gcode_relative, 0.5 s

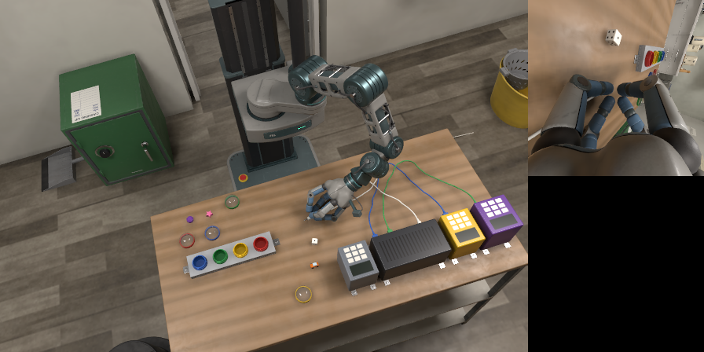R 499 32 818, 8 -81 -59, -66 -48 57, 17, tips 0 -19 155, 16 0 154, 0 17 154, -16 0 154. Base. Camera 1169 -155 2186, -53 4 -84, 26 96 -12

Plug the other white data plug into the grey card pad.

G91 G1 X0.7 Y-3.4 Z-9.4 A0.0 B0.0 C0.0 S30.5
M100 (ring) -0.8 0.0 -0.9
